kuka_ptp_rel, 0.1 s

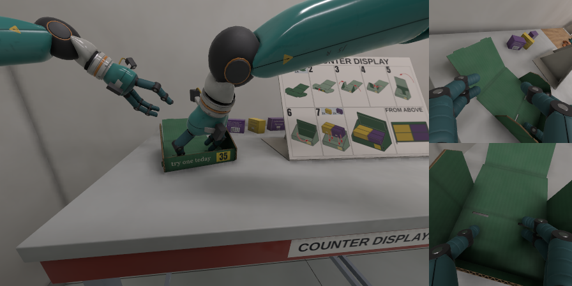R joints 105 35 -87 101 -130 56 -30, 537 100 22, 50 38 -78, 68 -73 8, 69, tips 0 -43 146, 12 43 147, -12 42 147. L joints 59 68 -24 95 -89 54 -79, 631 234 126, 54 -59 -60, -43 -81 40, 66, tips 0 42 146, 12 -41 146, -12 -41 147. Torso joints 430. Base. Head 7 19. Camera 194 10 158, 94 11 -32, 12 -99 0

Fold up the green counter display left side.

R: GRIP(76.2)
L: PTP_REL {A1 1.32, A2 -2.09, A3 -1.52, A4 -3.27, A5 -0.70, A6 0.11, A7 -9.23}
L: GRIP(65.7)
